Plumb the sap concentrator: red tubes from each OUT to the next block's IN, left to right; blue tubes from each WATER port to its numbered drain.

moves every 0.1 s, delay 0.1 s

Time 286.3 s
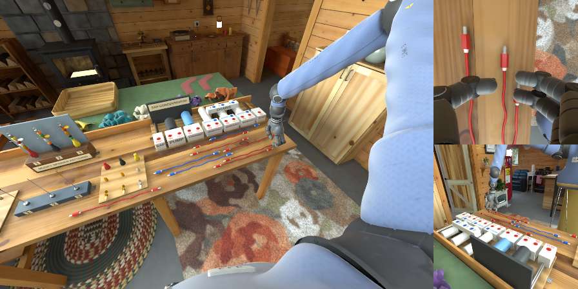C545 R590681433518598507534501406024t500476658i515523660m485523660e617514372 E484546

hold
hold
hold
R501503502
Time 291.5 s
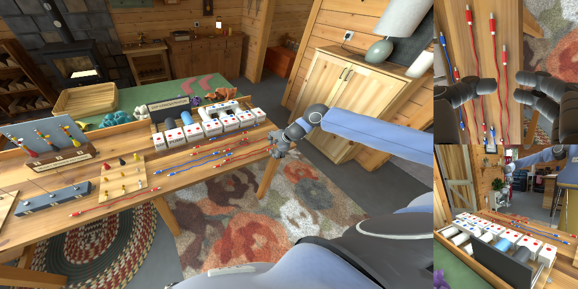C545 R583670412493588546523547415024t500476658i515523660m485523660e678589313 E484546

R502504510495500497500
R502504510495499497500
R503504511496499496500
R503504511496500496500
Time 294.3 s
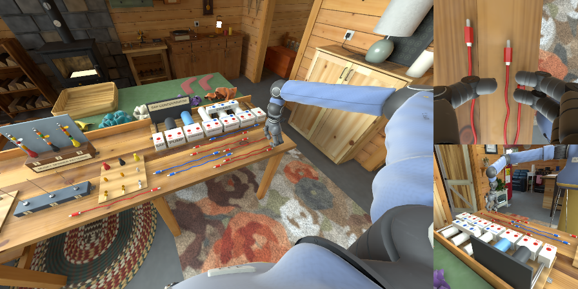C545 R589681432517598507534501406024t500476658i515523660m485523660e648570357 E484546

R506506503e503493498
R511511504e504487498
R516517505500501500500e504487498
R518521505e505489497
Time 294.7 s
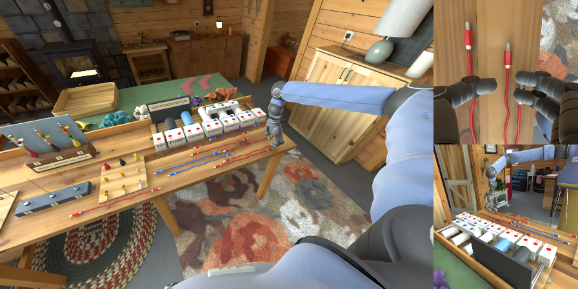C545 R592682433517598507534501406024t500476658i515523660m485523660e649568358 E484546

R514520505e503494498
R508517503t500504500i500496500m500496500e502499498
R503512502t500505500i500490500m500490500
R502509501i500495500m500495500
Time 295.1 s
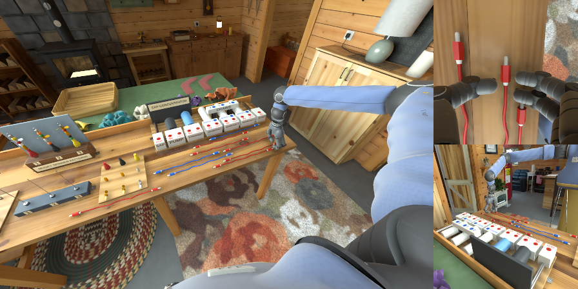C545 R597690435518598507533501406023t500477658i515522660m485522660e648567358 E484546

Rt500503500i500495500m500496501
Rt500503500i500497500m500497501
Rm500498502
R500505503t500504500
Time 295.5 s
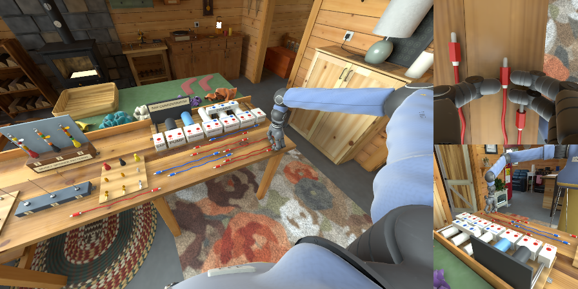C545 R598692435517598507533501406011t500482658i515515660m485515658e649568358 E484546

Rt500502499i500498499m500500501
Rt500502499i500497499m500499501
hold
Rt500502499
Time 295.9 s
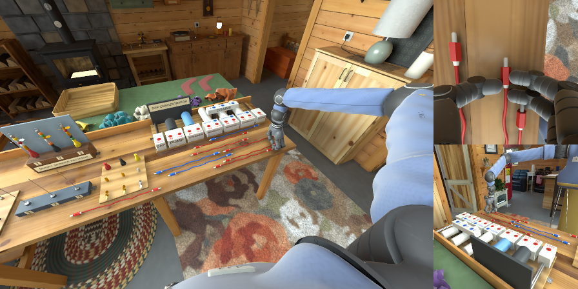C545 R598692435517598507533501406008t500484658i515514660m485514658e649569359 E484546

Ri500497499
hold
Rm500498501
R501503502
R501500502
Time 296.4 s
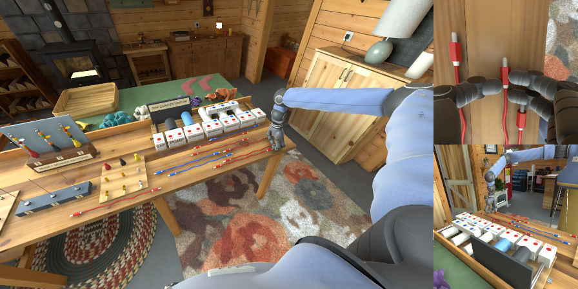C545 R598692435517598507533501406007t500484658i515513660m485514658e649569359 E484546

R500494501i500497499
R500487501t500503499
R499480500501500503500i500496499m500498499
R497474498502500508500t500504498i500496498m500497498
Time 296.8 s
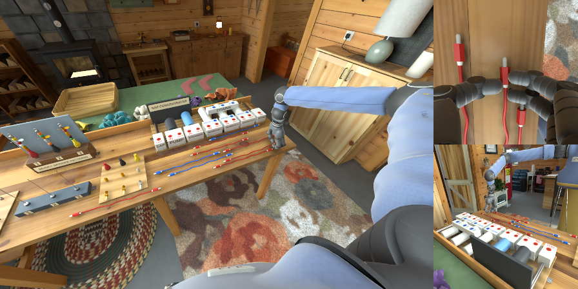C545 R597689435517598507533501406007t500484658i515513660m485513660e649567357 E484546

R494470495504499515500t500504498i500495498
R491469495506499522500t500505497m500496498
R489472494507499528500i500494497
R487474495508498532500t500506497m500496498
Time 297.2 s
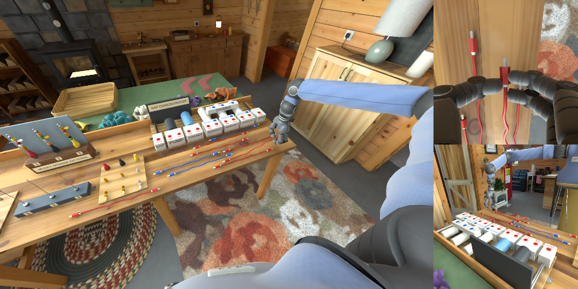C545 R594676433498599514532513406006t500484658i515513661m485513660e662563344 E484546

R486475495509498536500m500495498
R485474496510498539500t500507497i500493497
R486474496511497539500t500507496
R486475497511497537500t500508496i500492496m500494497
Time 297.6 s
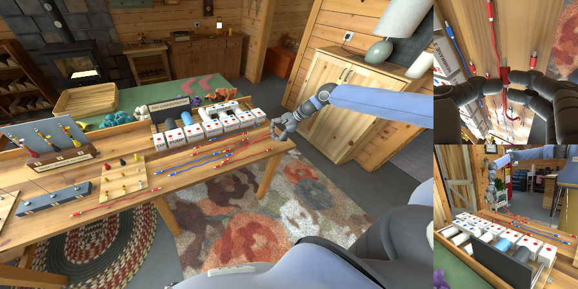C545 R586663432453584526521539410005t500484658i515513661m485512660e679563321 E484546

R485476497510498535500i500491496
R484476498509499532500t500509495
R484476498508499530500t500510495i500490495m500493496
R483476499508498529500
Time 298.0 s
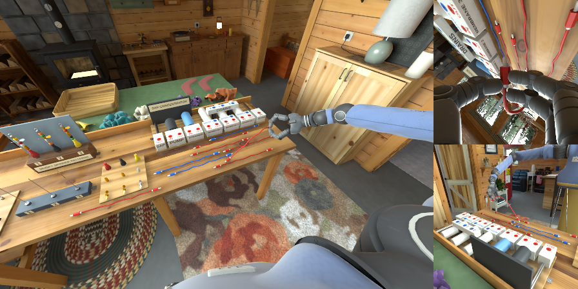C545 R578650430419549534500557418005t500485658i515513661m485512660e685563309 E484546

R481475500508498529500
R479473501508499528500t500511494i500489495m500492496
R477472501508499528500e490517518
R475471501508498529500t500512493i500488494m500491496
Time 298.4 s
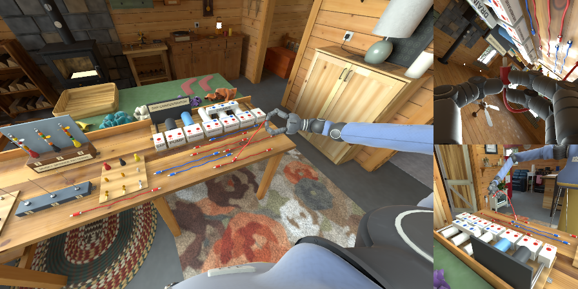C545 R570636430407511535479562425004t500485659i515513661m485511660e683568311 E484546

R475470502508498529500
R471472500508499529500t500513492i500487493m500490495
R463470499508499530500
R455473496507499527500t500514491i500486492m500490494e467541534
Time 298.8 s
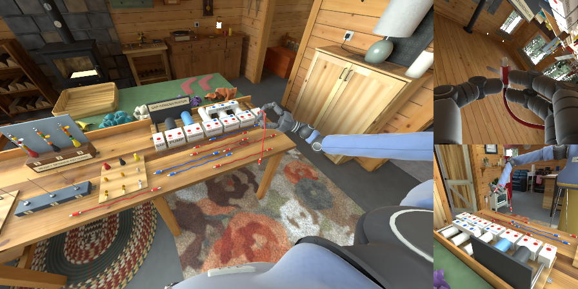C545 R558621429410471532457558431004t500485659i515513661m485510660e675580324 E484546

R448480493506499520500e469533530
R444488491504500513500t500515491i500485492m500490494e473524525
R440495488502500507500e478515521
R438499486t500516490m500489494e480510519
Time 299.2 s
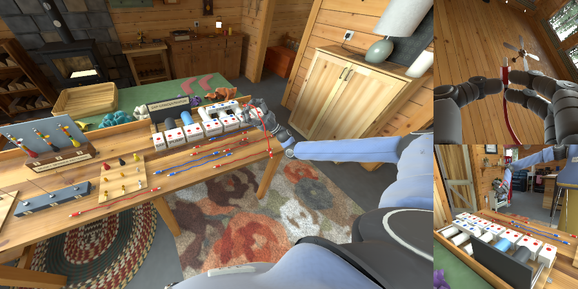C545 R537610426422444527442549435003t500485659i515513661m485509659e661595336 E484546

R437501486t500517489i500484491e480509518
R438501487e479507519
R439502487t500518489i500483491m500488493e476507521
R439502487e474508521
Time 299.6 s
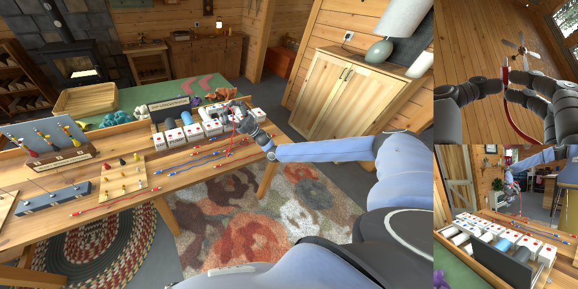C545 R510609420423441526441548435003t500486659i515513661m485509660e651602346 E484546

R439501487t500518488i500482490m500488492e471509521
R438501487t500519487i500481489m500487492e467509522
R438501487e464510523
R438501487e462511522
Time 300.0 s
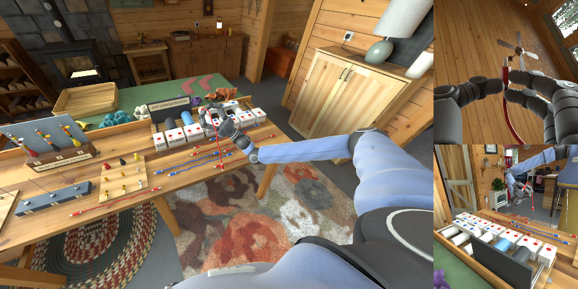C545 R484609414424441526441548435002t500486659i515513662m485509659e637608356 E484546

R439501487t500520486i500480488m500486491e459512521
R440504489e456512520
R440513494497499498500e454513518
R446523501494499496500t500521485i500479488m500486491e461510514
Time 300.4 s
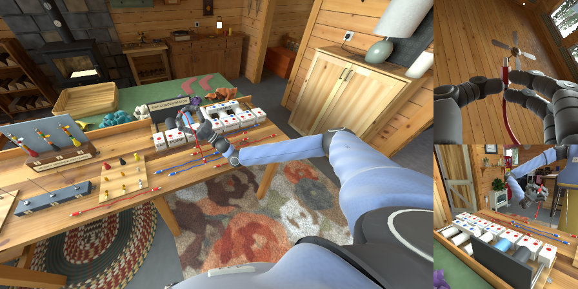C545 R457609409423441526441548435002t500486659i515513661m485508659e619615365 E484546

R458532510489499492500e474503511
R471540519482498487500t500522484i500478487m500485490e491491509
R482546527476497482500e505478509
R488550532471497479500e511466512
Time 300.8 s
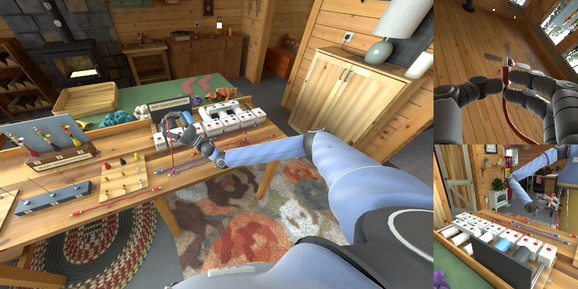C545 R438621412417454532447543427002t500486659i515513661m485508659e608619369 E484546

R491552535468497477500
R492550536468496476500
R493545535470496477500
R494537532475498480500
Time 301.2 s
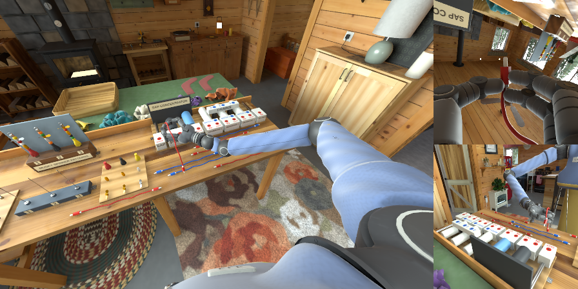C545 R431643425408495538462521410002t500486659i515513661m485508659e609607374 E484546

R495528525481498485500e487466517
R497519519487499489500e487473514
R498511513492500493500e491482509
R500506507496500497500e495489505
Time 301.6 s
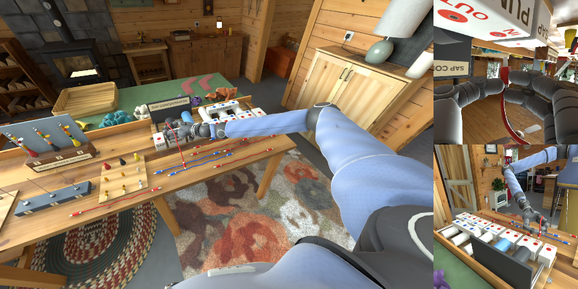C545 R429656435409524533467502406002t500486659i515513661m485508659e605596379 E484546

Re498493503
hold
R500502502499500499500
R500502502
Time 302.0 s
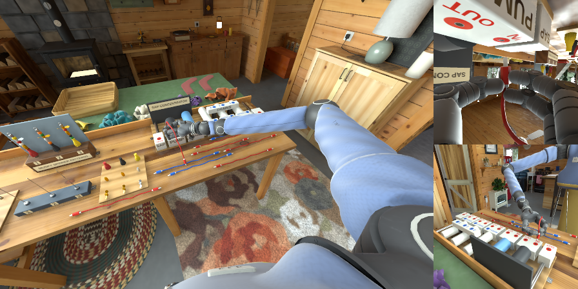C545 R429657437409528532467500406002t500486659i515513661m485508659e604594380 E484546

hold
hold
hold
R500501501
hold
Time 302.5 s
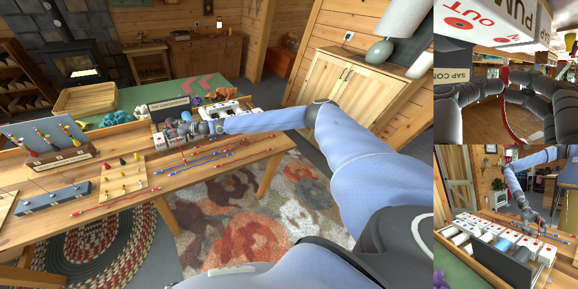C545 R429657437409528532467499406002t500486659i515513661m485508659e604594380 E484546

hold
hold
hold
hold
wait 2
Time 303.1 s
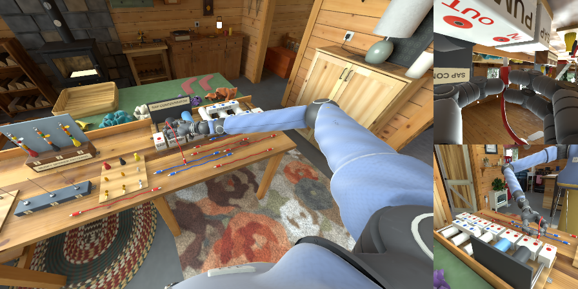C545 R429657437409528532467499406002t500486659i515513661m485508659e604594380 E484546

hold
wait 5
R501504503498500503500
R502506506497501506500
R503510507496502508500
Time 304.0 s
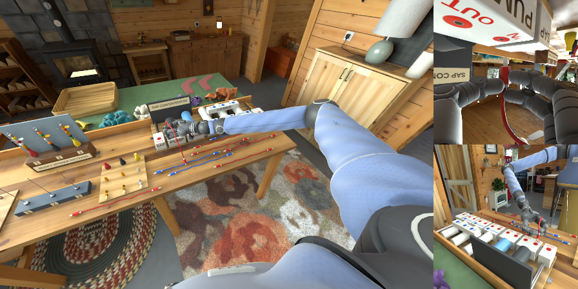C545 R429657437409527531467498406002t500486659i515513661m485508659e604595380 E484546

R503512507496502508500
R502513505498501505500
R501512502
R500510501
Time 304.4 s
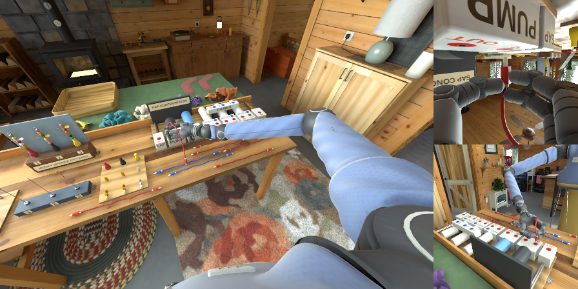C545 R430661439407520532466491407002t500486659i515513661m485508659e603602378 E484546

R500510501
R500508501
R501508501
R502508501499500500500
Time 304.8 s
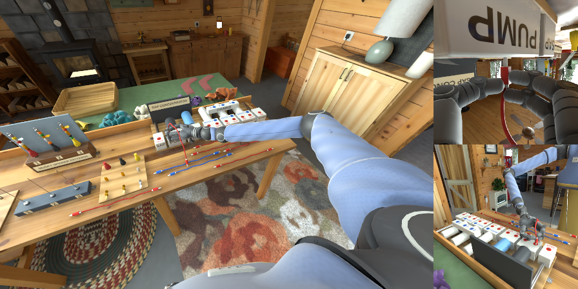C545 R429663439407519532466491407002t500486659i515513661m485508659e602604377 E484546

hold
hold
hold
hold
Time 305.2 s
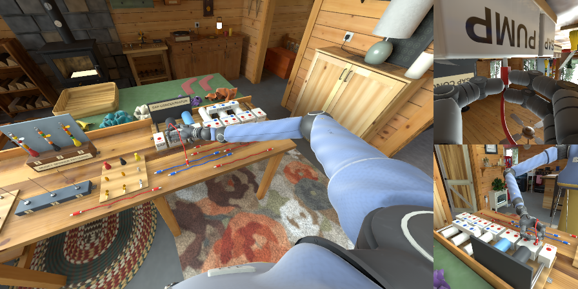C545 R429663440407519532466491407002t500486659i515513661m485508659e603605378 E484546

R502507501
hold
hold
R502502501
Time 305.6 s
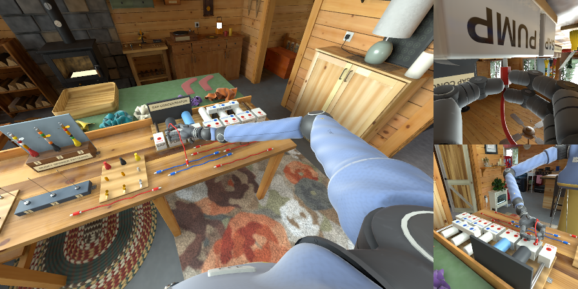C545 R429663440407519532466490407002t500486659i515513661m485508659e602605378 E484546

R502498500
R502497501
hold
R500500501
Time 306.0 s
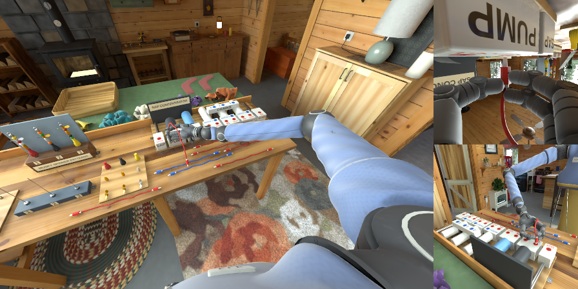C545 R430662439407519532465490407002t500486659i515513661m485508659e603604377 E484546

hold
R500501501
hold
hold
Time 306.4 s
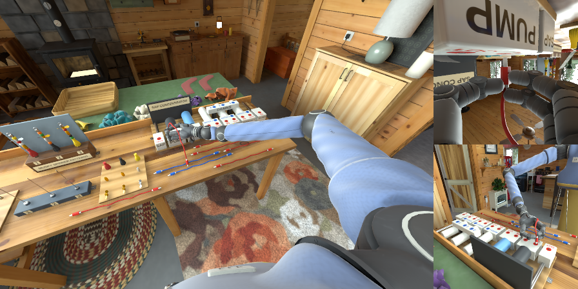C545 R429662439407519532466490407002t500486659i515513661m485508659e603604377 E484546

R502503502
R502505502e499493503
R501506502e499495502
R500506502e499498501
R501509501e499499501
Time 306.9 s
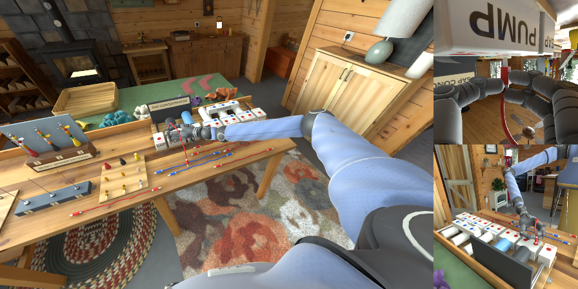C545 R430662439407519532466490407002t500486659i515513661m485508659e603603377 E484546

R501508501
hold
hold
R501502501
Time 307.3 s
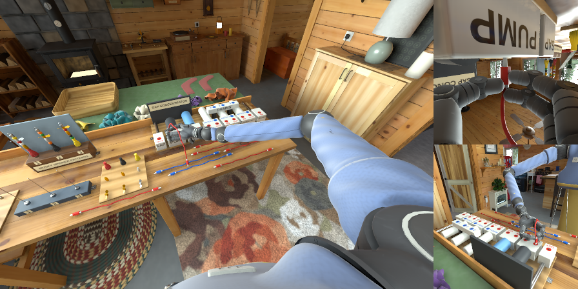C545 R430663440407519532466491407002t500486659i515513661m485508659e602604378 E484546

R501498501
R501497502
hold
hold
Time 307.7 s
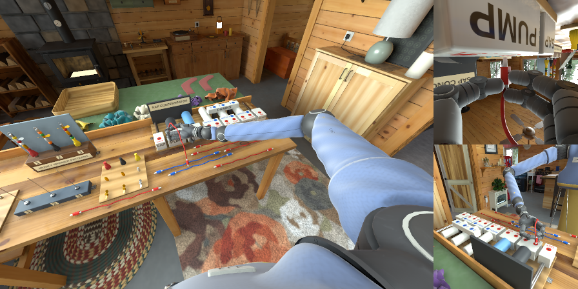C545 R430662440407519532465490407002t500486659i515513661m485508659e603603378 E484546

R500501500
hold
hold
hold
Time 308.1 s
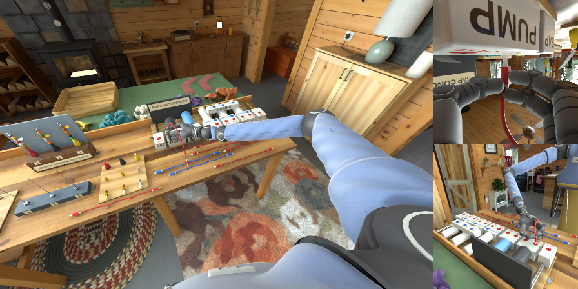C545 R430662439407519532466490407002t500486659i515513661m485508659e603603377 E484546

hold
R501503501
R502505501
R502506501
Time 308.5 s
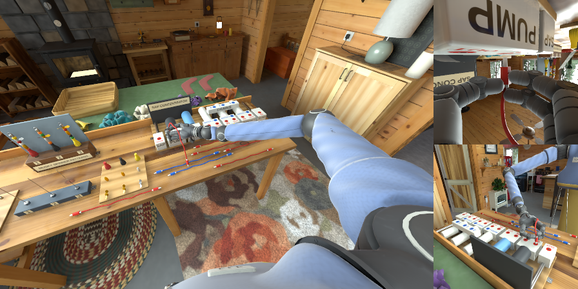C545 R430662439407519532466490407002t500486659i515513661m485508659e603603378 E484546

R501506502
R500507501
R500508501
hold
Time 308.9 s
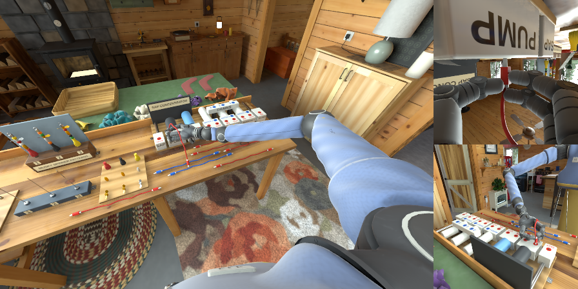C545 R430663439407519532466490407002t500486659i515513661m485508659e603604377 E484546

hold
hold
R500506502
R501508502
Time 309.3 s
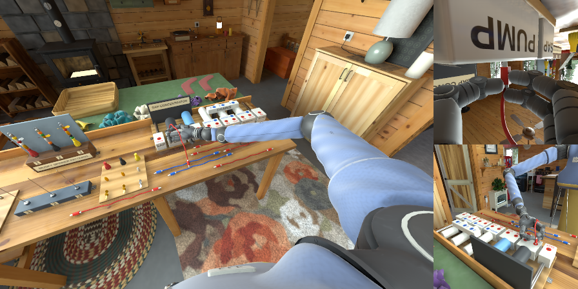C545 R430664439407519532465490407002t500486659i515513661m485508659e603605377 E484546

R501510501
R500513501
R500513502
R501515501
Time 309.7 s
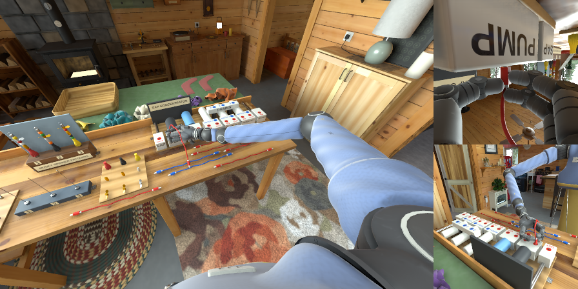C545 R430665440407519532466491407002t500486659i515513661m485508659e602606378 E484546

R501516501
R501517501
R501517502
hold
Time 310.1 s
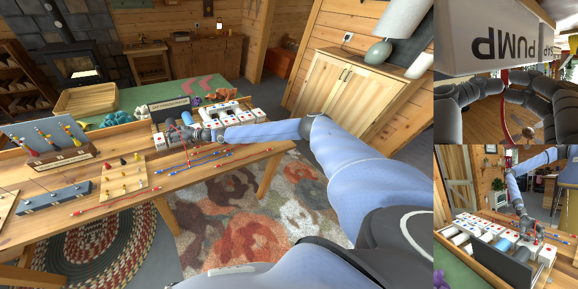C545 R430666441407519532466491407002t500486659i515513661m485508659e602606378 E484546

hold
R501513501
R501512501
R500507501
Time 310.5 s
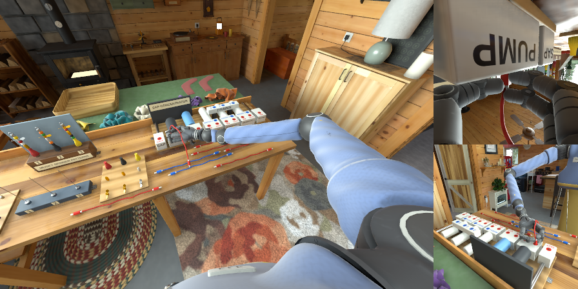C545 R430667441407519532466490407002t500486659i515513661m485508659e602607378 E484546

R500501502e501491503
R500500502
R500499502
hold
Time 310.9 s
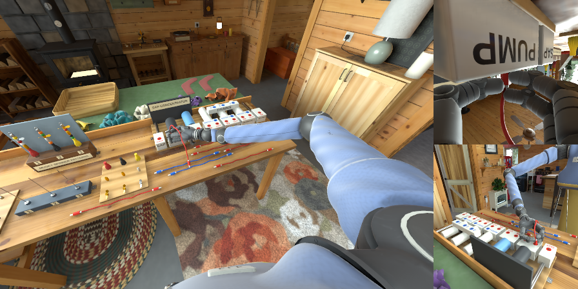C545 R430667440407520532466490407002t500486659i515513661m485508659e602606378 E484546

hold
Rt500520486i500480489m500487492
Rt500509493i500491494m500498496
Rt500495499i500505498m500510500
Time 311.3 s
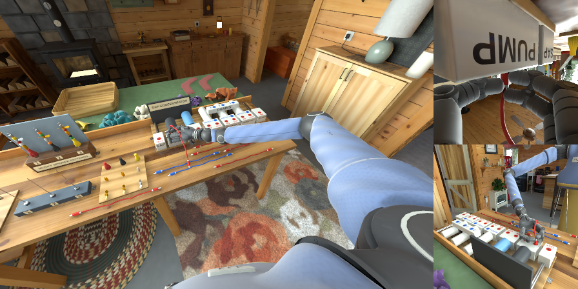C545 R430667439407520532466490407002t500486659i515513661m485508659e602605377 E484546

Rt500490501i500510499m500514501
Rt500489501i500511499m500513500
Rt500492500i500507500
Rt500498499i500502500m500503500
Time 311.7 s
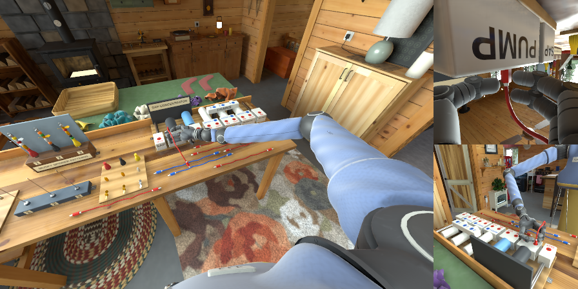C545 R430666439407519532466490407020t500478660i515521660m485520660e602605377 E484546

R501503501
Rm500499501
Rm500499500
R503501501
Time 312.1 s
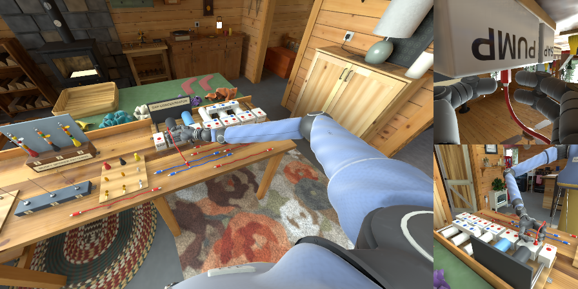C545 R430666439407519532466490407025t500476658i515523660m485524660e602605377 E484546

R507500499
R514499497
R522498494
R534498490
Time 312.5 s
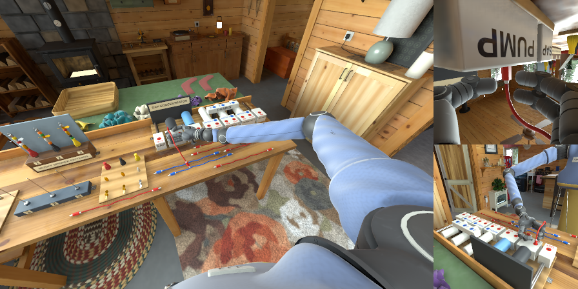C545 R433665438407520532465490407024t500476659i515523660m485523660e605605376 E484546

R547498485e543485486
R552499478499500499500e549482482
R549499470499501497500e548481480
R539498461498502495500e543479481
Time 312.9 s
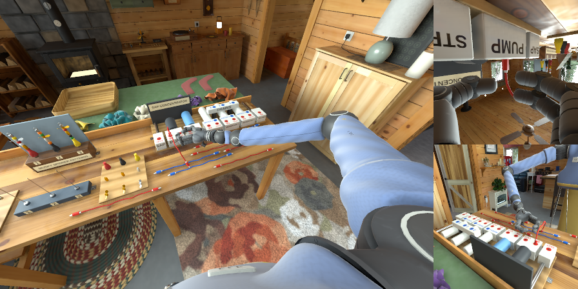C545 R451663431408520533465490407024t500476659i515523660m485523660e622600370 E484546

R529497453496504491500e536477484
R518497447494506486500e525475491
R510499445492508481500e512472501
R505502451492509479500e495472512
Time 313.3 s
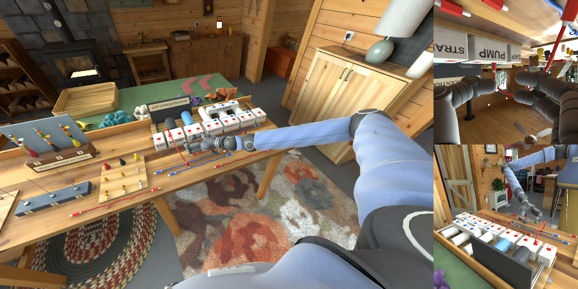C545 R463662411414534537457491410024t500476659i515523660m485523660e637592362 E484546

R502505462492509479500
R500508471492509480500
R500509476492509480500
R499510479492508481500
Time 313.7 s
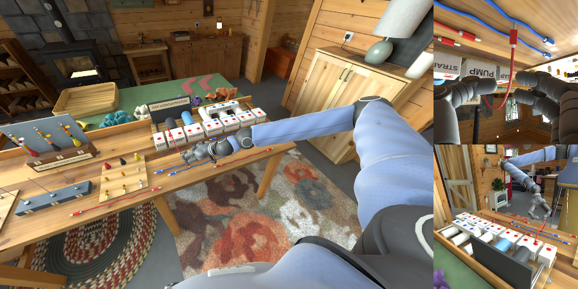C545 R465663394433560543443495418024t500476659i515523660m485523660e632583370 E484546

R498510485493507483500
R497509493496505488500
R498507499498503493500
R499505501
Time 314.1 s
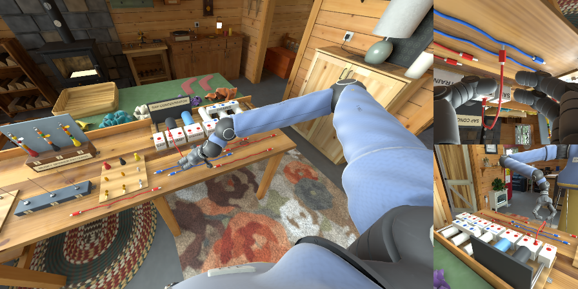C545 R465667387451576542435501424024t500476659i515523660m485523660e614575381 E484546

hold
hold
hold
R500503501
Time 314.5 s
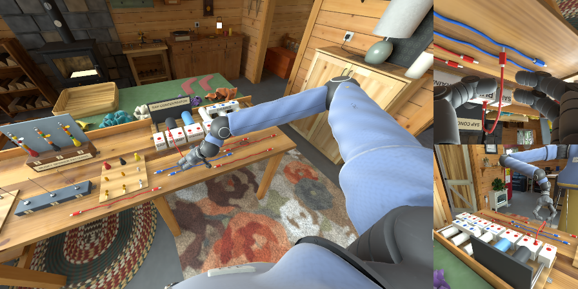C545 R464667387453578542435502424024t500476659i515523660m485523660e610574383 E484546

hold
R500503501
R500503501
Re488489505
